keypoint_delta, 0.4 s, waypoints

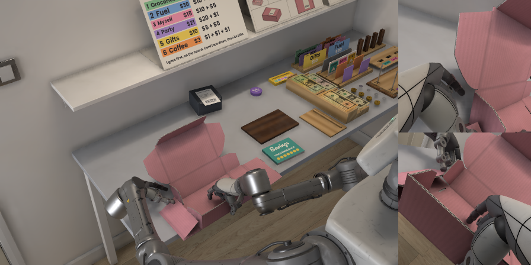R 47 1188 1036, -8 100 6, -74 -10 67, 55, tips 11 5 134, 16 105 134, 7 47 80, -11 44 71. L -145 1157 1064, 83 52 21, 38 -25 -89, 44, tips 12 -10 134, 16 -94 136, 7 -47 80, -11 -44 71. Base. Camera 1198, -2 63 77, 100 3 0

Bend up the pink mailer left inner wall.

R496520502508495497529509476t500502500i505459499m500500500r500500500 L448485458497503507499499499t500499500i500500500m500500500r500500500 B500500500
